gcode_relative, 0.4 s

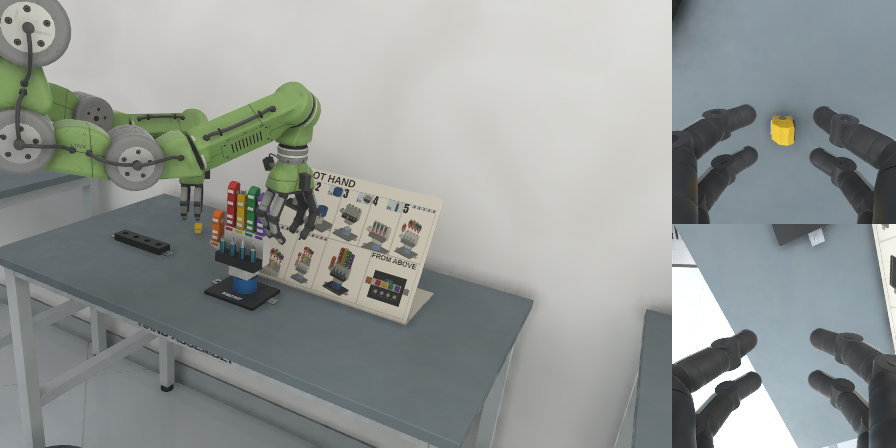R 512 -283 990, 0 0 -100, 100 6 0, 38, tips 19 -27 146, 18 27 147, -18 27 147, -18 -27 147. L 582 299 826, 0 0 -100, 51 86 0, 41, tips 18 29 146, 18 -29 146, -18 -29 147, -18 29 146. Base. Camera -135 -1208 1442, 60 72 -35, 79 -61 9

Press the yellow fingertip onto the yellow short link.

T1 G91 G1 X0.0 Y0.0 Z0.0 A0.0 B0.0 C0.0 S38.4
T2 G91 G1 X0.0 Y-0.4 Z-36.5 A0.0 B0.0 C0.0 S41.1
